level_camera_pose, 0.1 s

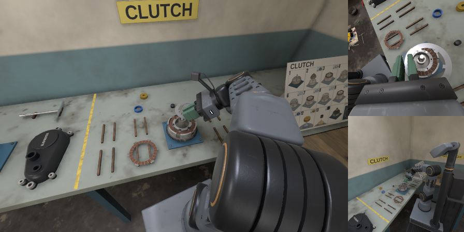R 50 364 366, -78 62 4, 11 7 99, 11. Base. Head -23 46. Camera 521, 0 72 70, 100 0 0
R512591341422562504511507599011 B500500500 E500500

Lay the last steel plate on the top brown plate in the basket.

R509594341422562498503507600000
